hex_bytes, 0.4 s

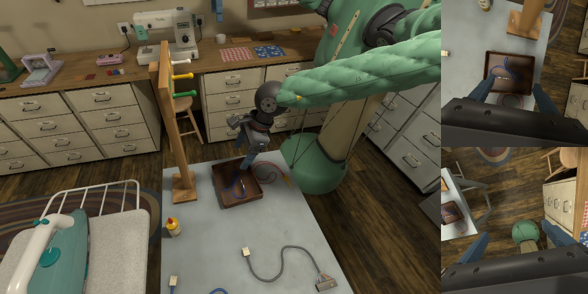R -23 214 885, 0 100 0, -18 0 98, 110. L 45 486 417, -34 94 -5, -16 0 99, 80. Camera 629, -3 73 68, 100 4 0

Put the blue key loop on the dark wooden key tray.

80F7F380A8008007FE00081A7F57578018007FE46E
